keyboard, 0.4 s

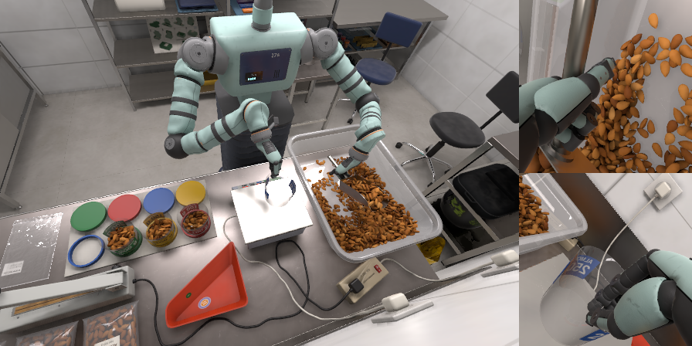R 93 633 437, 12 97 -23, 44 -26 -86, 0, tips 13 33 104, 17 43 106, 3 44 105. L 373 720 461, 38 85 -37, 92 -32 21, 0, tips 58 -77 68, 19 -38 48, 5 -37 46. Base. Camera 838, 6 82 56, 100 -7 0

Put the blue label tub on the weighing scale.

R> d5 f12 s5 i1
